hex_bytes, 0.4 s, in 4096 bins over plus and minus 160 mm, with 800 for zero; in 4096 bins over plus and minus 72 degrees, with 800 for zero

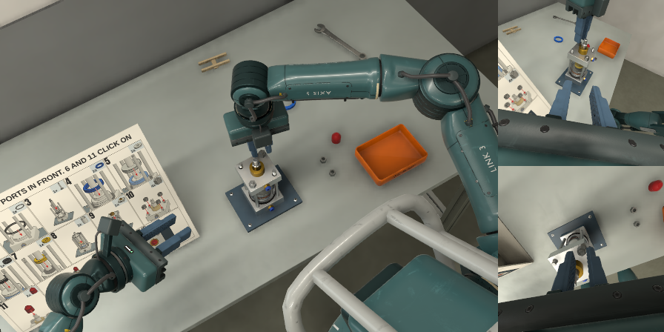R -71 851 498, -1 100 0, 96 1 27, 18. L -216 795 314, 59 47 66, 74 0 -67, 28. Base. Camera 1019, -10 88 47, 99 11 0

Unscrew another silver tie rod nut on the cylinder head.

806802882801801D62D59800800800800800800BE1800800800
